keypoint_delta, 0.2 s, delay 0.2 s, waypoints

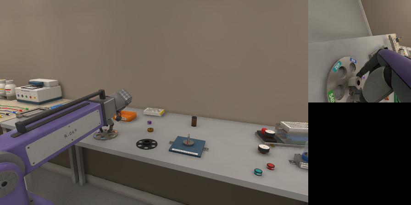R -254 402 897, 0 93 37, -100 0 -1, 9, tips 15 27 122, 16 65 123, 6 36 86, -9 32 78, -18 32 70. Base. Camera 431, 0 27 96, 100 0 0

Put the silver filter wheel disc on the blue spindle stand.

R501500500489500500507500500t500511500i500503500m501501500r500499499l500501501 B500500500
